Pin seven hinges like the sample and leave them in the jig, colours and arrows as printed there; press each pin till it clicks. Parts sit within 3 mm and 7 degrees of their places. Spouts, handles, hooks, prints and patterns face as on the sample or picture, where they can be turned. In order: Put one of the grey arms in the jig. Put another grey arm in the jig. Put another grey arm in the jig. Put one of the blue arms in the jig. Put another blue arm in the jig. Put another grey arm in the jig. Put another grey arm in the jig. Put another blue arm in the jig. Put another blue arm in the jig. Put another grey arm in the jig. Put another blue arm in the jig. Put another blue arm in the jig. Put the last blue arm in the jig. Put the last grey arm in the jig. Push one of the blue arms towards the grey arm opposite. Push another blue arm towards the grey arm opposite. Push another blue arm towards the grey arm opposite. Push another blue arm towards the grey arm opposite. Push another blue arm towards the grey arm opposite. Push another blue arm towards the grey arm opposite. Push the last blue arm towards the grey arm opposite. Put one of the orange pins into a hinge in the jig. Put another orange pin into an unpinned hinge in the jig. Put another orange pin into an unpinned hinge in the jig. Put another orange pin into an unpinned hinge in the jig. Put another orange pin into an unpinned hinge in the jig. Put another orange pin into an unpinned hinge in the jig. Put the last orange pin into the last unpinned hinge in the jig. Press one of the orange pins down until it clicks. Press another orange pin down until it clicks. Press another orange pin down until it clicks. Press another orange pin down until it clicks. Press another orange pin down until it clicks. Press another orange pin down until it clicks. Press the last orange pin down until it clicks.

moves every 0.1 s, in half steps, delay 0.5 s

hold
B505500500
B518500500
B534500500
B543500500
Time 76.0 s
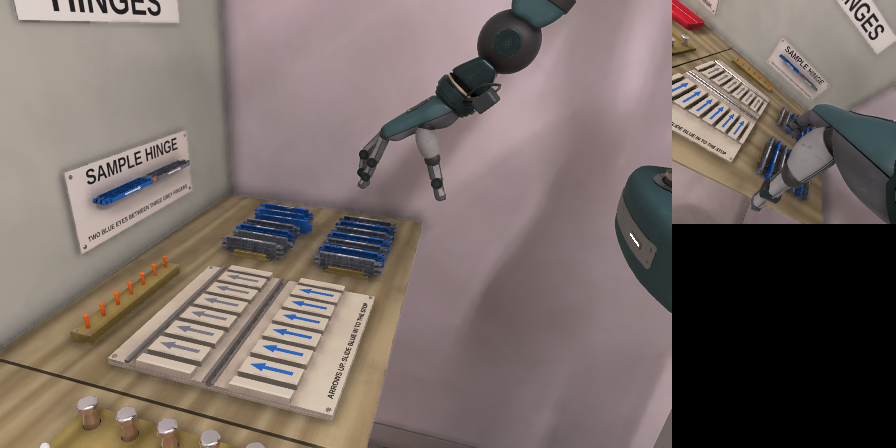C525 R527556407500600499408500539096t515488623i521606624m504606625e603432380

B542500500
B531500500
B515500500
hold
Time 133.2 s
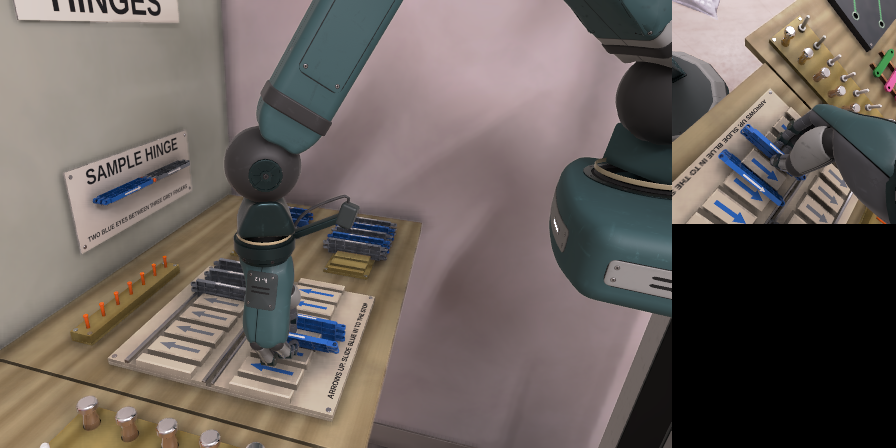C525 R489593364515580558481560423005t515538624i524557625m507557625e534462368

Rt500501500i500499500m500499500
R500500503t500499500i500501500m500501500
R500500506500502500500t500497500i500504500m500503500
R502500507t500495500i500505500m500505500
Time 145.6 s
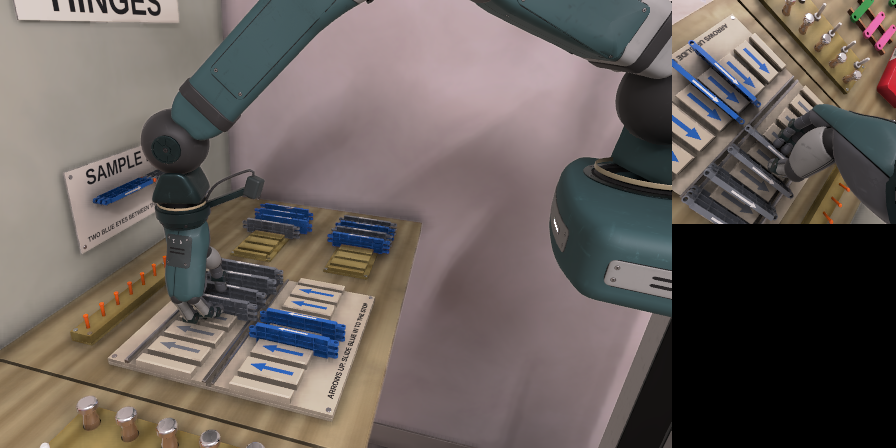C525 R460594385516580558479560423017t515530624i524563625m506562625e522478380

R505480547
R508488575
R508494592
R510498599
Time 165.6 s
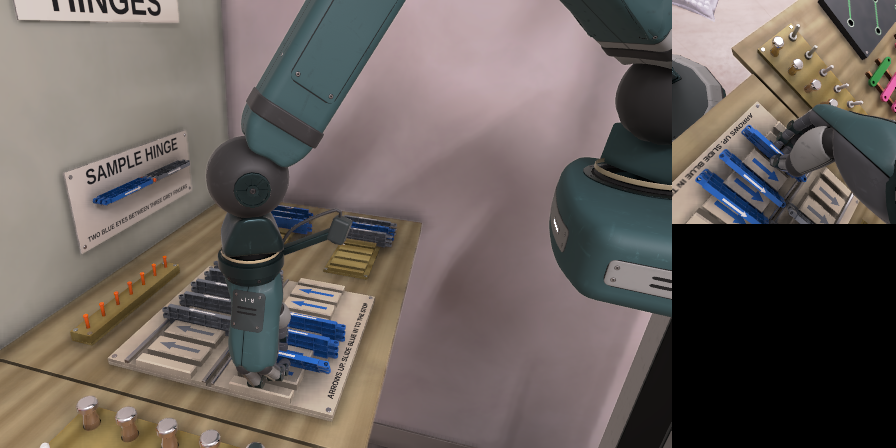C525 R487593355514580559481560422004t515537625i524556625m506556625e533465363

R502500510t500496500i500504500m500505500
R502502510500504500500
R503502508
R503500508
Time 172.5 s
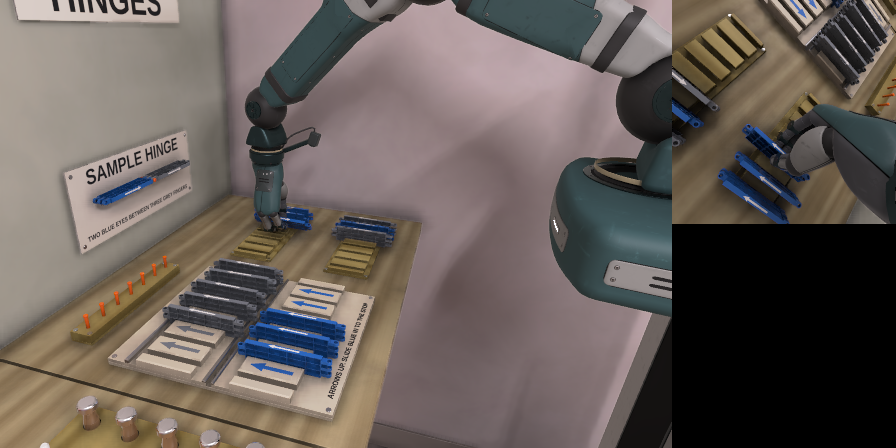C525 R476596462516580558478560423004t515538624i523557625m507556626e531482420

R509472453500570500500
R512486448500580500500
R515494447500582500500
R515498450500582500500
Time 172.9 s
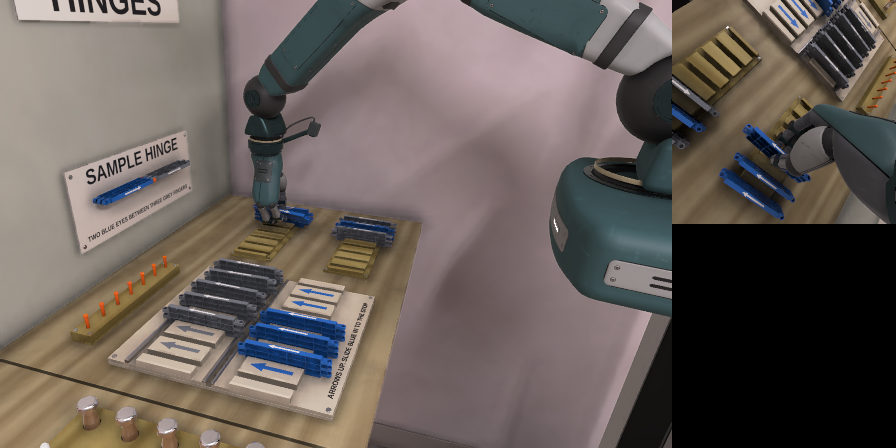C525 R476590460518580557475560424004t515538624i523557625m506556626e532477418

R515500450500582500500
R518500450500582500500
R518500450500580500500
R518500450500582500500
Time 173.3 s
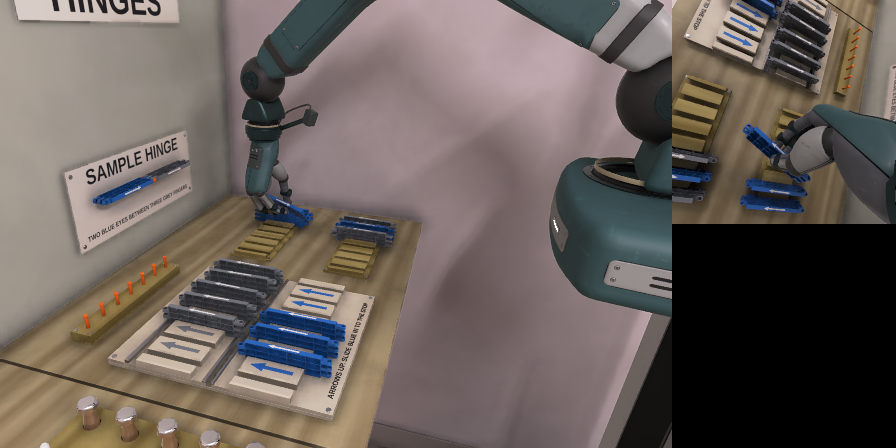C525 R478583450542580543444560443004t515538624i523557625m506556626e534471414

R521500450499582499500
R522500452500582500500
R523500450500582500500
R523500447500582500500
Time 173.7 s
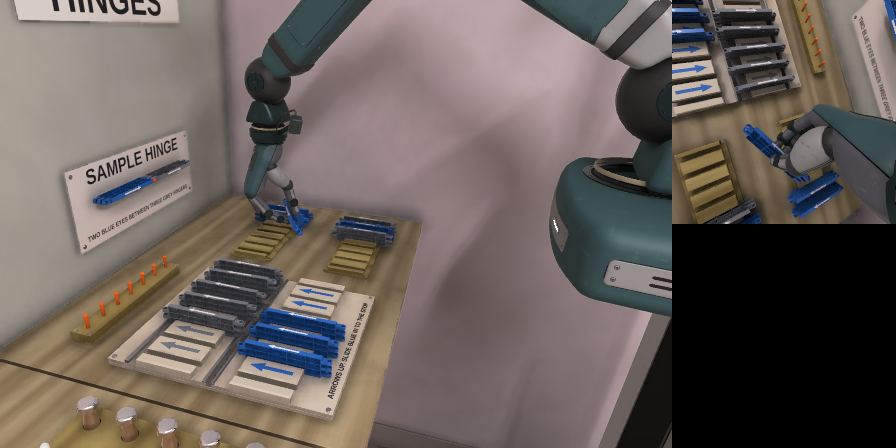C525 R482583438559580512422560484004t515538624i523557625m506556626e535467411

R523500447500580500500
R525500446500580500500t500504499i500497499m500496498
R527500443500582500500
R529500442500582500500
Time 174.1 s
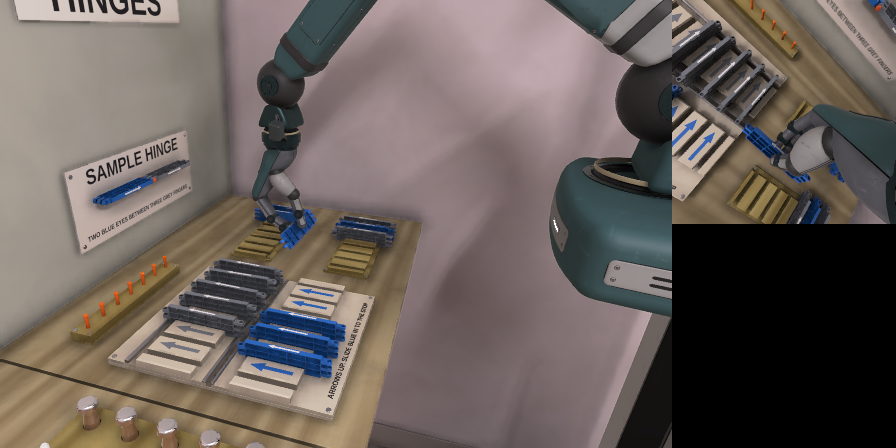C525 R486583426556580477426560531004t515538624i523557625m506556626e538462408

R527502440499580499500
R526508442499576499500
R525514446499568499500
R519522460500550500500
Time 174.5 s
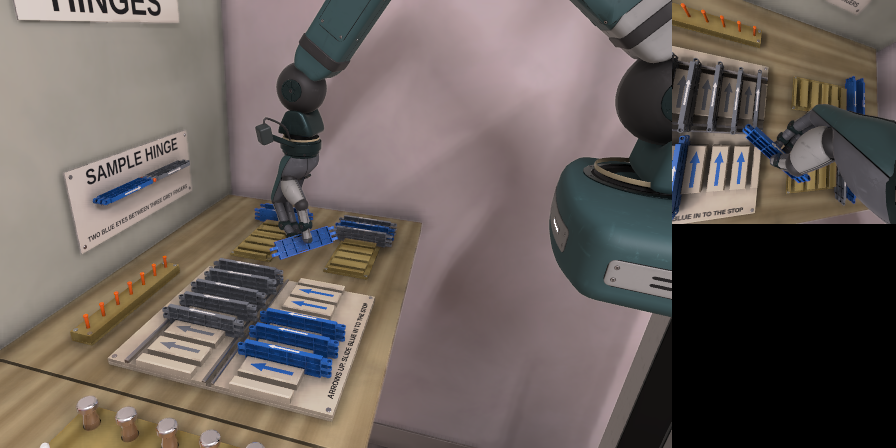C525 R490583414533580450456560567004t515538624i523557625m506556625e542456403

R511530474500530500500
R505524489500516500500
R501510496
R500502500500502500500
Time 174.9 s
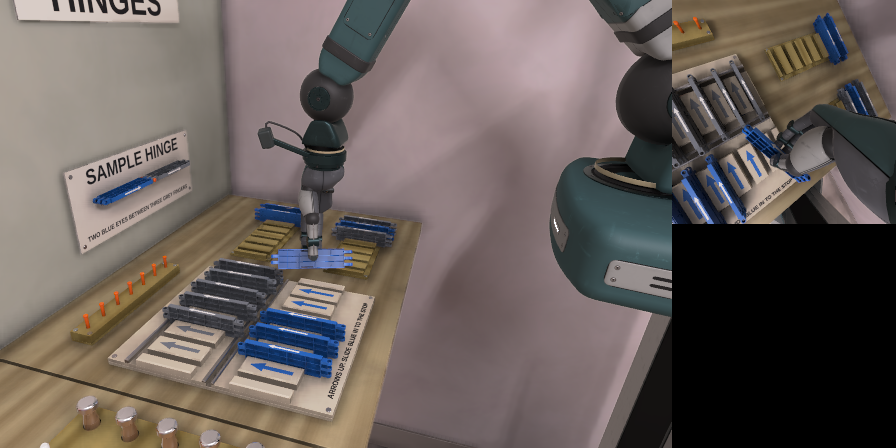C525 R495584401500580440500560580004t515537624i524556625m506556625e546451396

hold
R500500500
hold
hold
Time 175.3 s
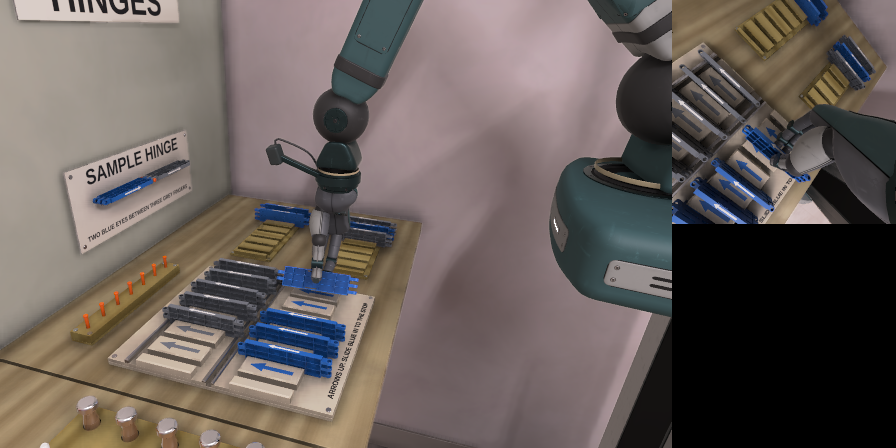C525 R497589394485580442521560577004t515537624i524556625m506556625e544452393

hold
R497512486
R495524473
R494524475
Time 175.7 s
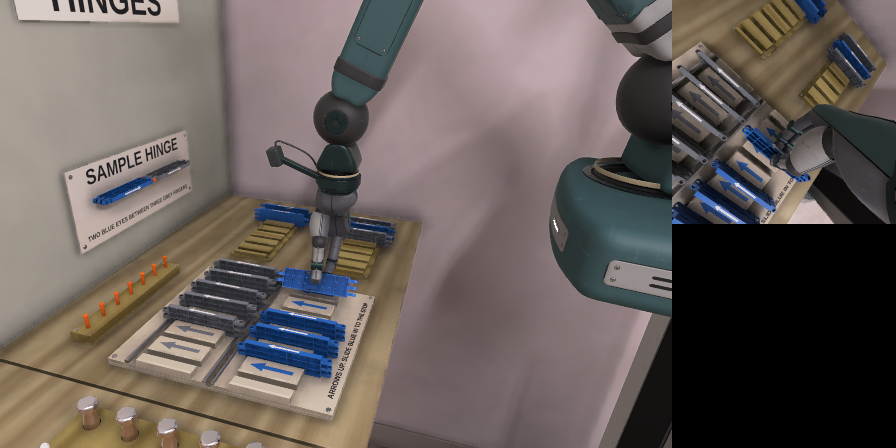C525 R497589394484580442521560577004t515537624i524556625m506556625e544452393

R496516485
R498510493
R500506494
hold
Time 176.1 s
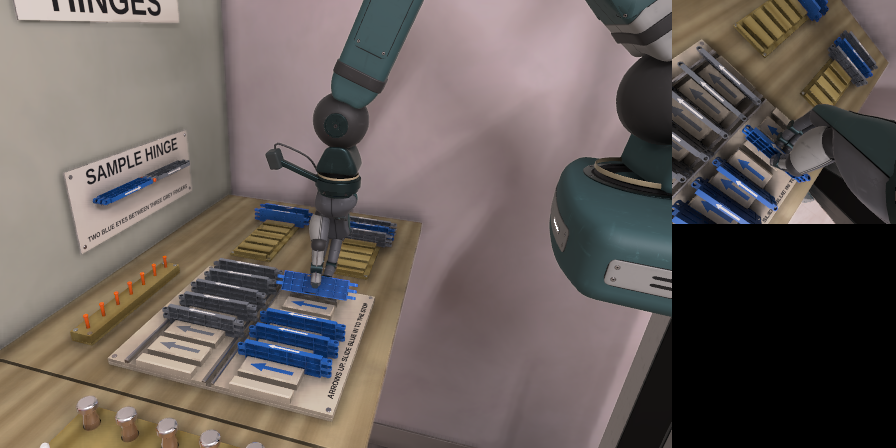C525 R497591392484580442521560577004t515537624i524556625m506556625e543452393

hold
hold
Rt500503499i500499500m500498499
R499500499t500499500i500499500m500499500
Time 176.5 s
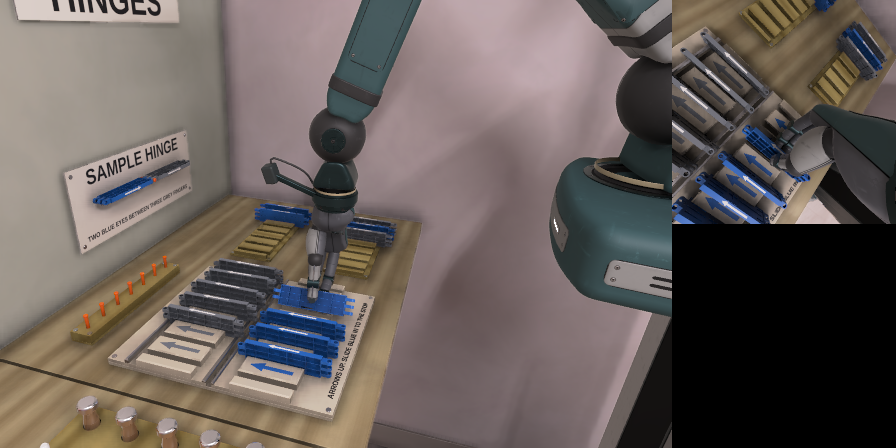C525 R496594389484580442521560577004t515537624i524556625m506556625e540455391

R499498496t500498500i500502500m500502500
R498498493t500496500i500505500m500505500
R498496493t500495500i500507500m500507500
R498496493i500504500m500505500
R498498493
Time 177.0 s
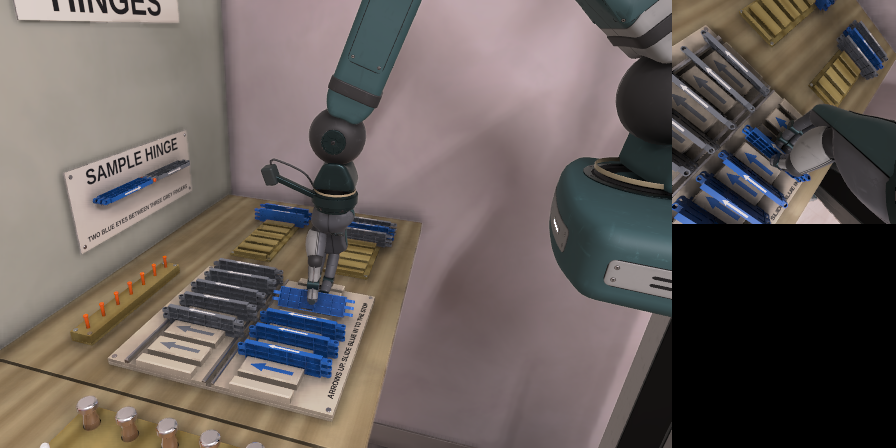C525 R496594389484580442521560577004t515537624i524557625m507556625e540455391

R498500493
R498500493
R498500493
hold
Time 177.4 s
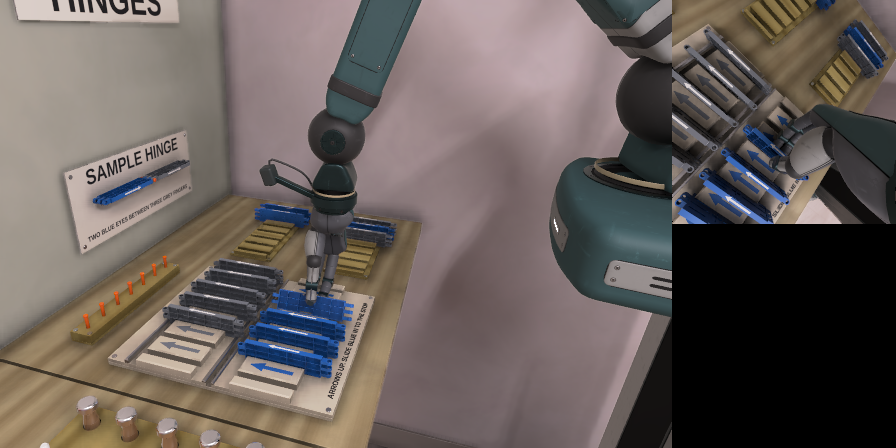C525 R496594388484580442521560577013t515533625i524561625m507561625e540455390

hold
hold
R500498503
R500496506
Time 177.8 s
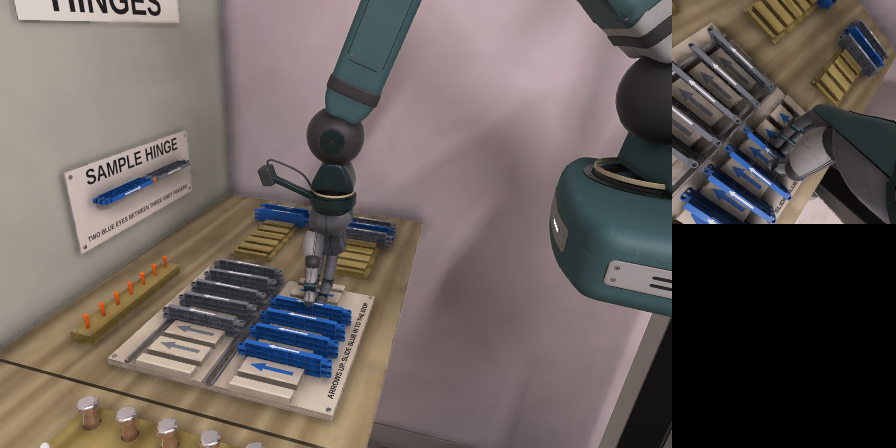C525 R495594386484580442521560577017t515531625i524563625m507563625e540455389

R500496506
R501498504
hold
hold
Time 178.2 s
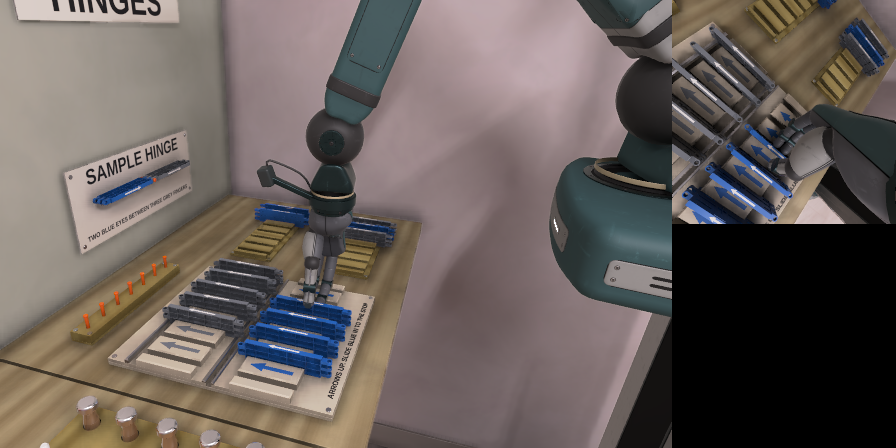C525 R495594386484580442521560577017t515531625i524563625m507563625e540455389

hold
R500496500t500504499m500499499
R501490501t501509498i499498500m500497499
R501480501t500503499i499500500m500499500
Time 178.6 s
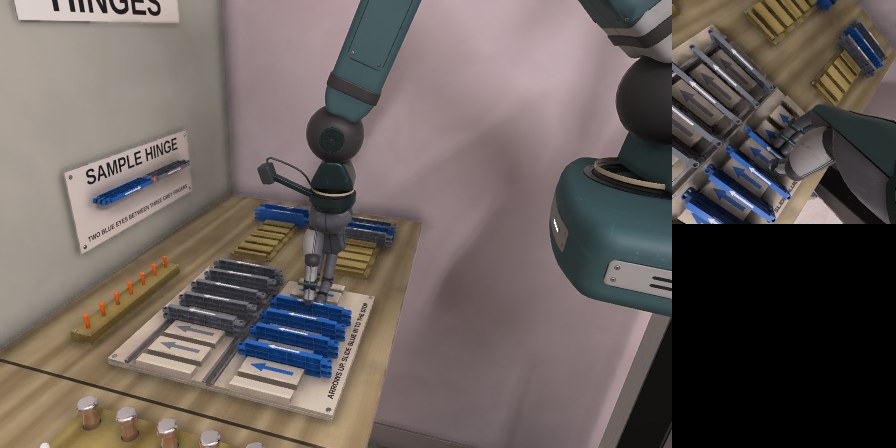C525 R495593387484580442521560577017t515531625i524563625m507563625e540454389

R502474507500496500500t501507498i500497499m500497499
R503474523500478500500t500496501i501499500m500500501
R506480540500456500500
R508488552500438500500
R509494556500426500500
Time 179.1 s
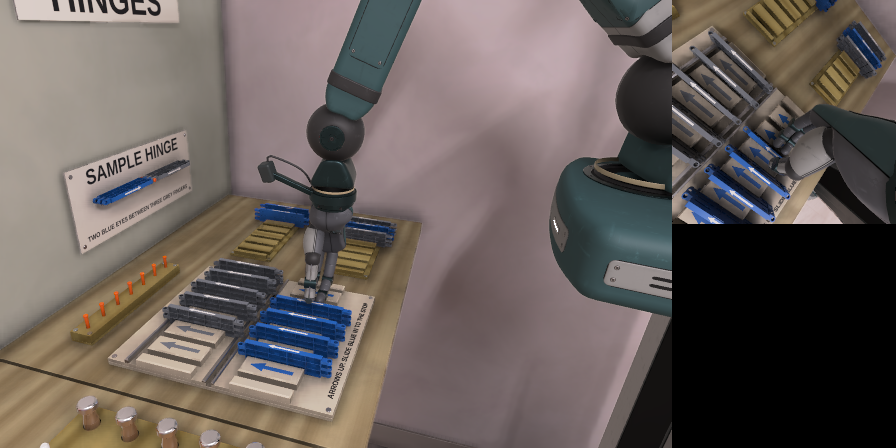C525 R495592387484580442521560577013t515534624i524562625m507562625e541454389

R509498559500422500500
R511500558500422500500
R511500555500422500500
R511500552500420500500
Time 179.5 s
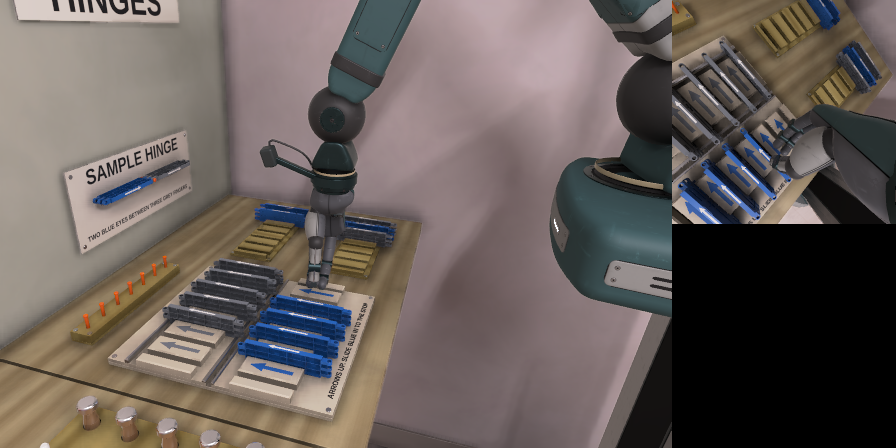C525 R497587391493580440509560579011t516535624i524561625m507561625e544451392

R509500551500420500500
R512500551500420500500
R513500549500422500500
R512500548500422500500
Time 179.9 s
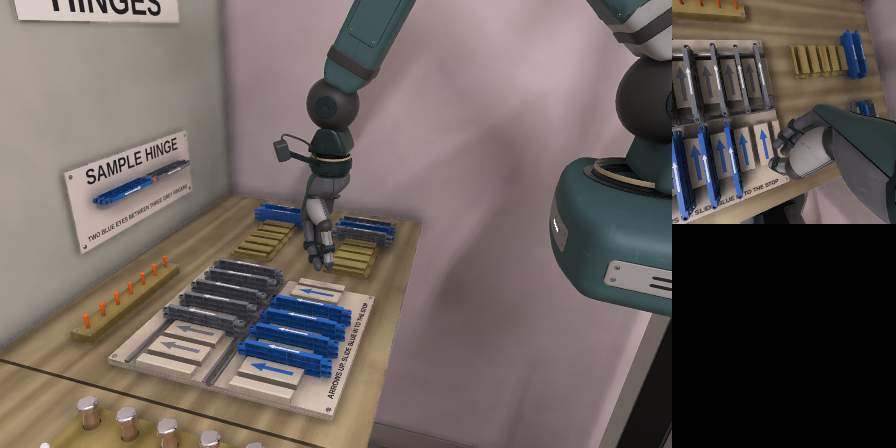C525 R500586404526580446466560572013t515533624i524561625m507561626e545452399

R513500546500422500500
R515500548500420500500
R516500546500420500500
R518500548500420500500
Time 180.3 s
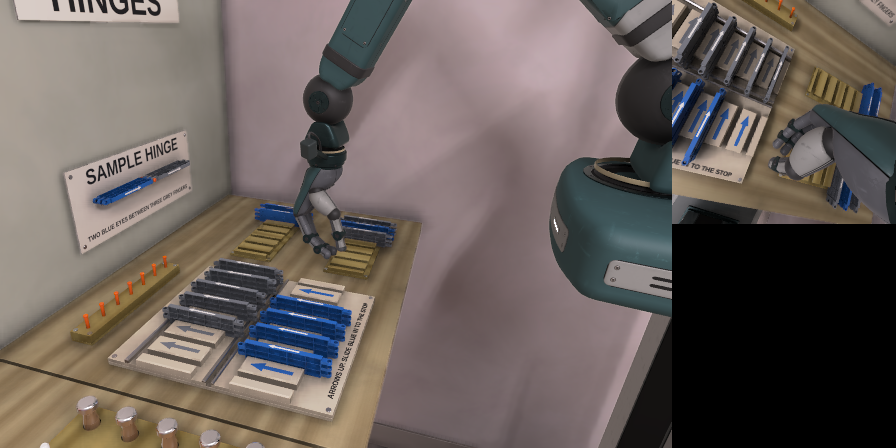C525 R503586415551580468432560542013t515533624i524561625m507561626e544454404

R518500548500422500500
R519500549500422500500
R520500548500422500500
R522500549500422500500
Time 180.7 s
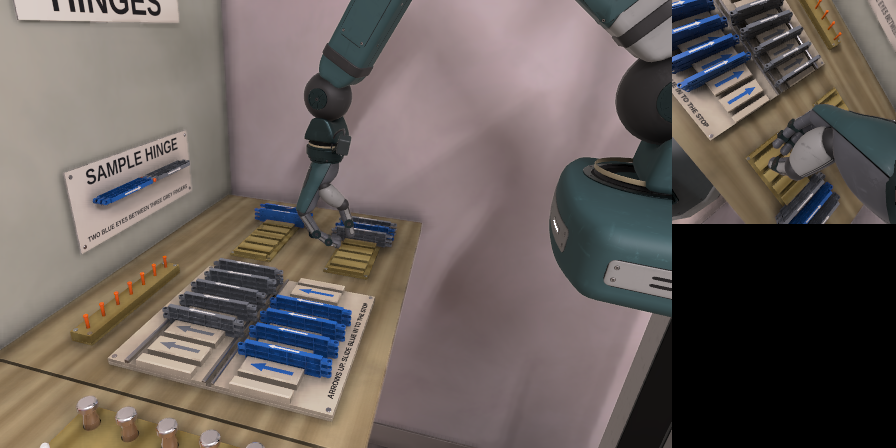C525 R507586427560580501420560498013t515533624i524561625m507561626e545455408

R520504548500426500500
R519506546500432500500
R513510535500448500500
R509514523500466500500
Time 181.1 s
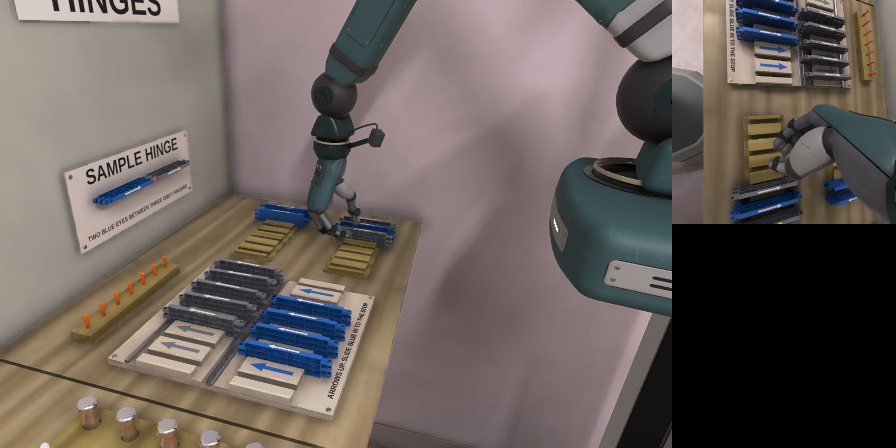C525 R510586438550580534434560455013t515533624i524561625m507561626e546455411

R504512513500482500500
hold
R501500501500498500500
R500500500
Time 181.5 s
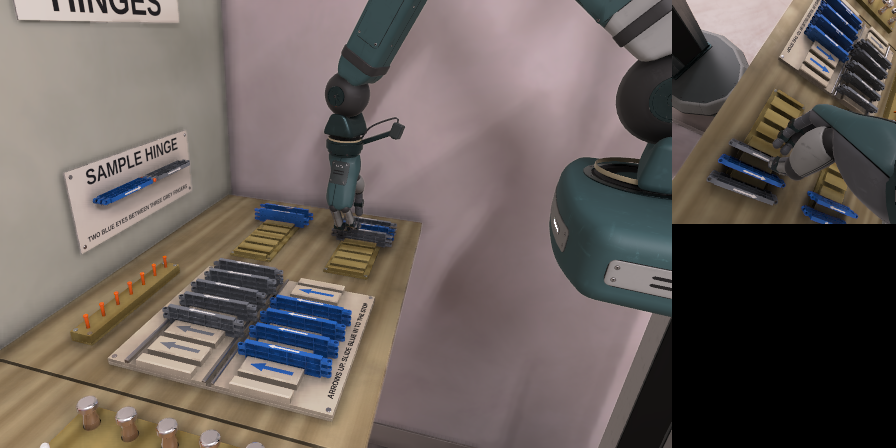C525 R513587449525580555466560428013t515533624i524561625m507561626e549455415

hold
hold
hold
R508510497
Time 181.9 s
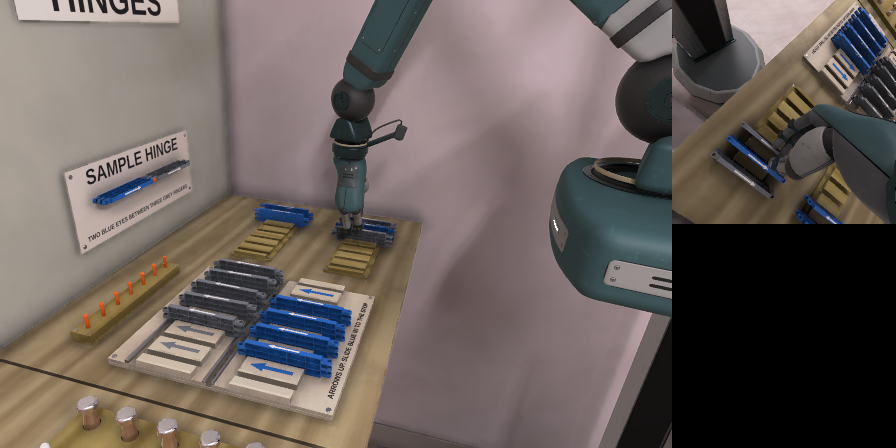C525 R514589453516580558478560423013t515533624i524561625m507561626e549456417

R514522494
R513526496
R507522498
R503520500
R501516501
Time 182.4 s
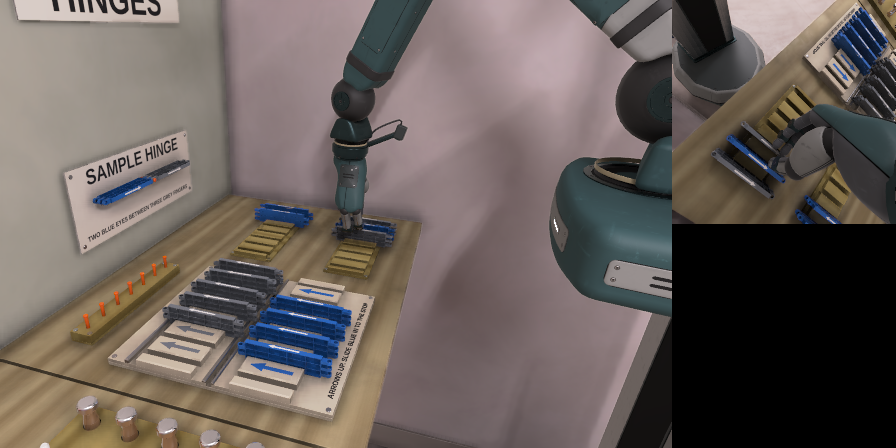C525 R514589453516580558479560423013t515533624i524561625m507561626e549457417

R500510500
R499506496
R498504490
R498502487m500501500
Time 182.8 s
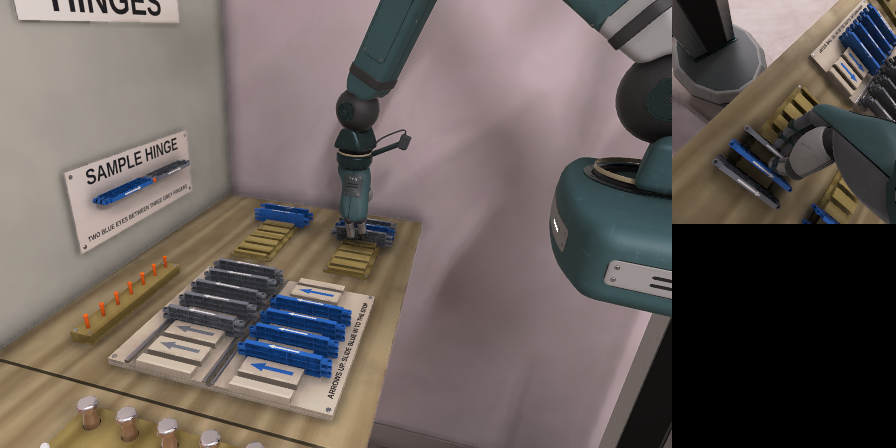C525 R517594452516580558479560423013t515533624i524561625m507561626e547459419

R498500490
Rm500504501
Rm500505501
hold
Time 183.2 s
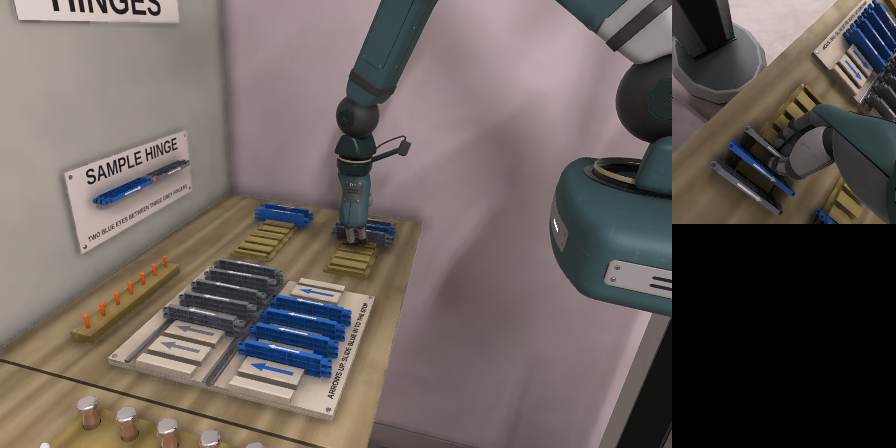C525 R517596452516580558479560423013t515533624i524561625m507560625e546460419

Rt500505500i500496500m500499501
R500504503m500498501
R500506506t500505500i500496500m500497501
Rt500499500i500496501m500496501
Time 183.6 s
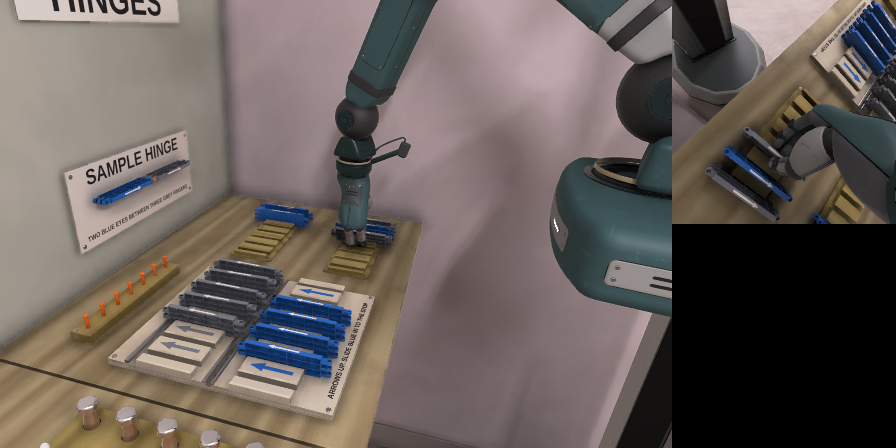C525 R516596450516580558479560423012t515533624i524560625m506558624e546460418

Ri500497500m500502500
Rt500506498i499500499m500500499
Rt500510498m500499499
hold
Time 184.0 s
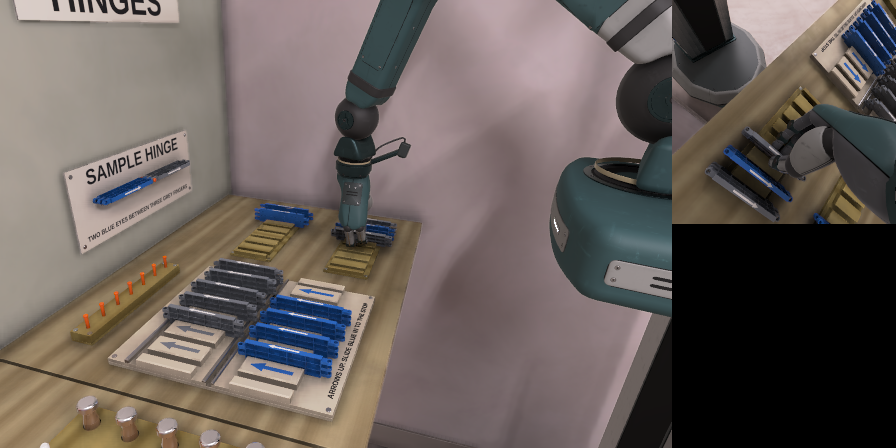C525 R516597450516580558479560423007t515535625i524557625m506556625e546460418

Rt500506499i500498500
hold
Ri500498499
hold
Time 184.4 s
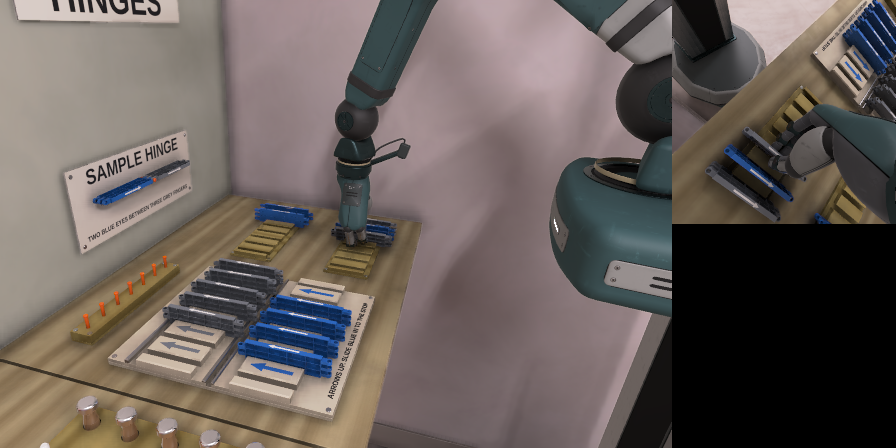C525 R516597450516580558479560423006t515535625i524556625m506555624e546460419

R500498500
R499494496
R498490493
R500484492
R498478493
R496472493
R493458487
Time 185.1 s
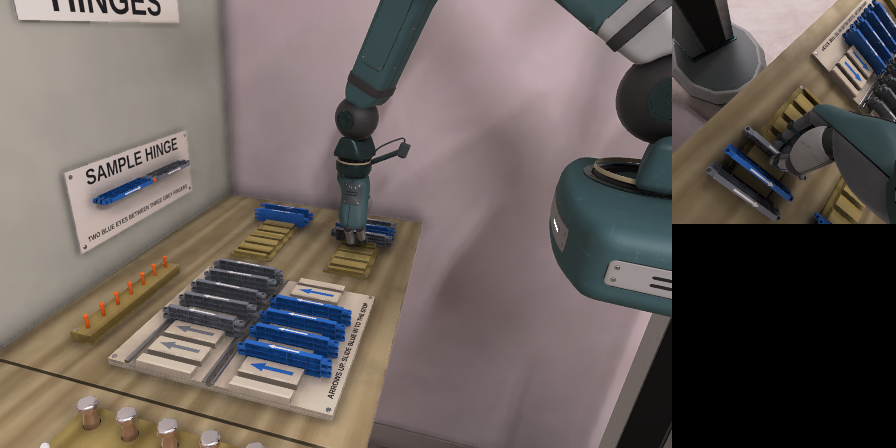C525 R516597450516580558479560423005t515536625i524557625m506556625e546460419

R484448476500498500500m500497498
R468456452500496500500
R451472427500494500500
R441486415500494500500
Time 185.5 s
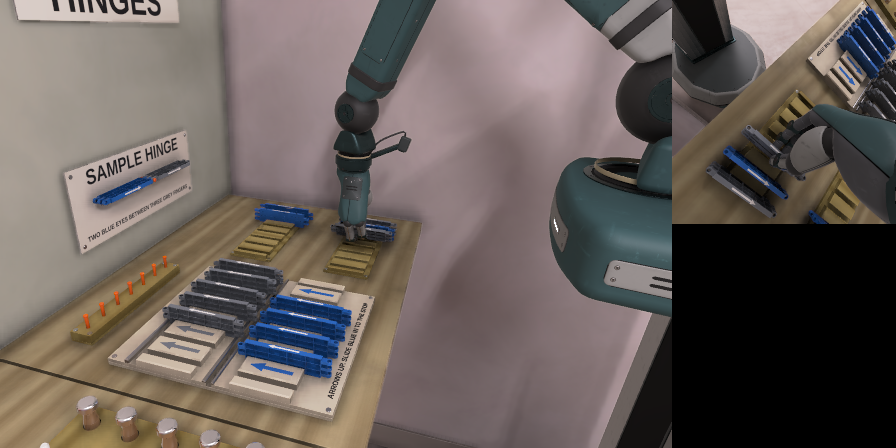C525 R516593449516580558479560423005t515537625i524557625m506557625e547458417

R438496412500494500500
R438500412
R438502412500496500500
R439500410
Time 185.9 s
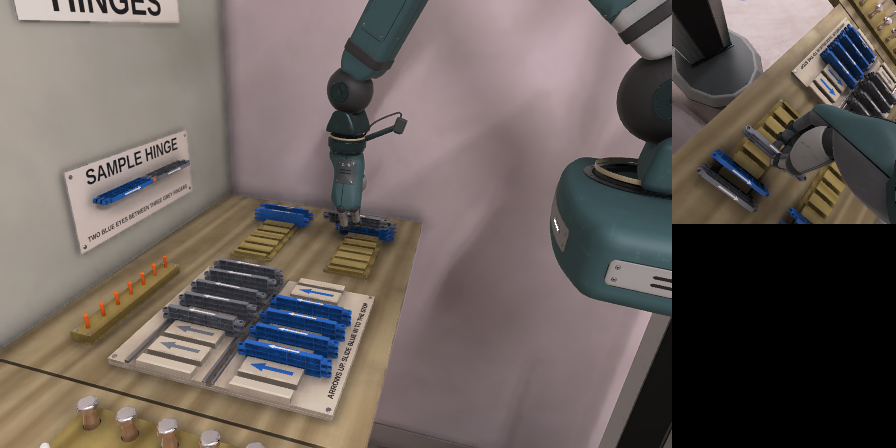C525 R511584441515580558480560423005t515537625i524557625m507556625e550452411

R438500412500496500500
R438500412
R438502412
R438502412
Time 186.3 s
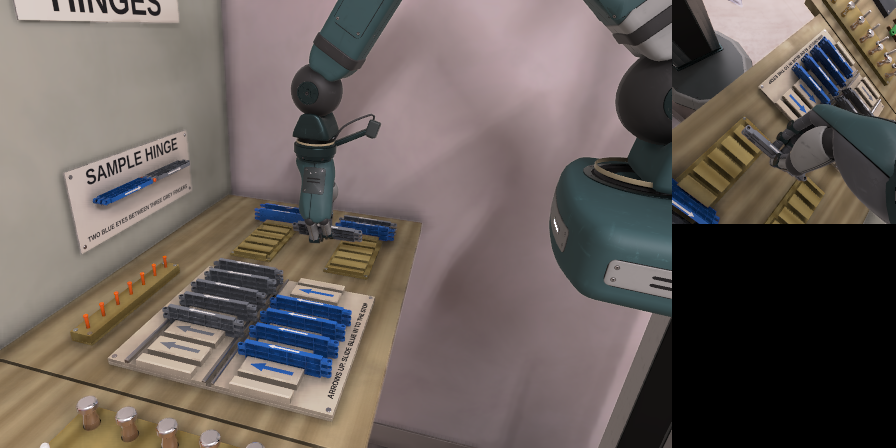C525 R498583423513580559483560422005t515537625i524557625m507556625e545453400

R438500412500502500500
R438500412t501505498
R438500412500504500500
R438500412
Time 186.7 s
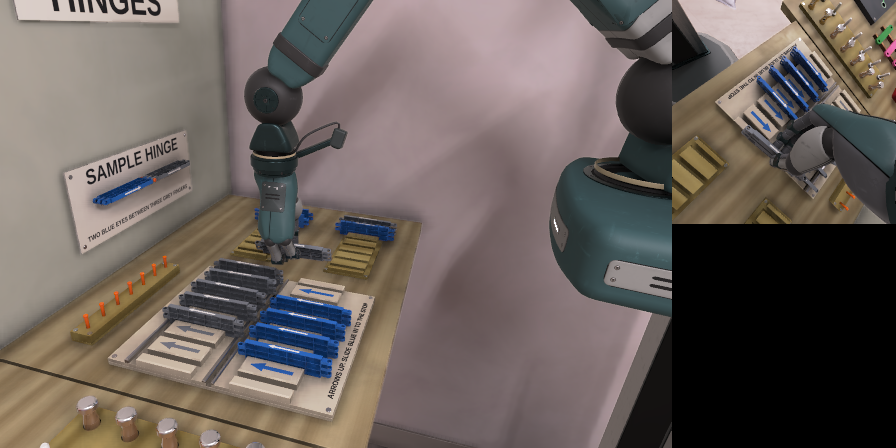C525 R484583404512580559485560422005t515537625i524557625m507556625e538457391

R438500412499506501500
R439506413500506503500
R442512419499506501500
R458524440500506500500
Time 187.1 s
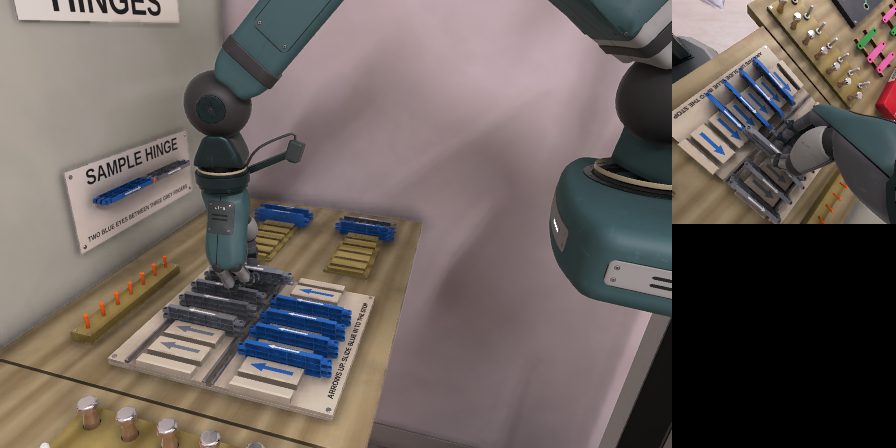C525 R471583385513580559484560422004t515537624i524557625m507556625e532463381

R475532465
R488526486
R494512494
hold
